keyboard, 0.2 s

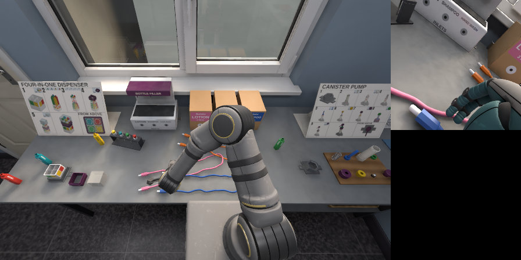R -111 739 320, -14 99 4, 13 -2 99, 27, tips 13 20 104, 20 59 105, 6 60 105. Base. Head 0 52. Camera 772, 0 79 62, 100 0 0

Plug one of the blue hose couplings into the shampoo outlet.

> a6 f10 w1 x4 thumb 0 -1 1 index 0 0 1 middle 0 0 1
